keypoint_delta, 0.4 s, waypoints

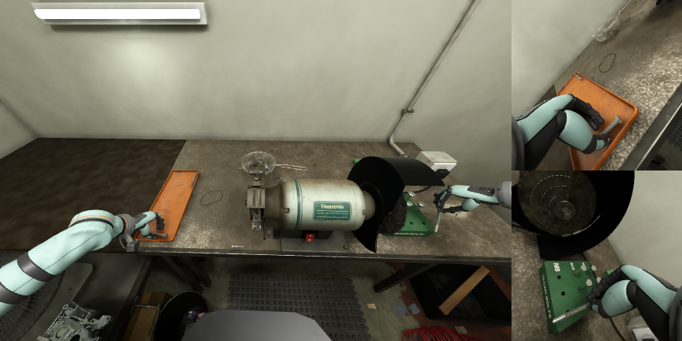R 548 423 288, 1 100 3, -49 -2 87, 0, tips 12 35 103, 17 41 104, 3 50 107. L -328 535 277, 5 100 -2, -19 -1 -98, 16, tips 13 -25 104, 18 -54 105, 3 -53 105. Base. Head 2 40. Camera 551, 0 68 73, 100 0 0

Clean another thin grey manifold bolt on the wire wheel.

R500500500t502510496i500495498m501493497 L500502502499499493501501501t500500500i500500500m501498500 B500500500
